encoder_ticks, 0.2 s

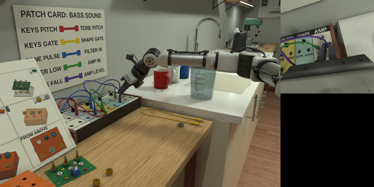R joints 66 92 -90 80 78 -48 19, 932 -263 41, 70 -1 -72, -1 -100 0, 9. Torso joints 617. Base. Camera 339 546 342, 50 -81 -30, -85 -52 0
2798,3092,1021,2955,2939,1506,2268,9,617,0,0,2048

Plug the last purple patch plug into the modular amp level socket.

2793,3082,1014,2948,2933,1510,2266,0,616,0,0,2048
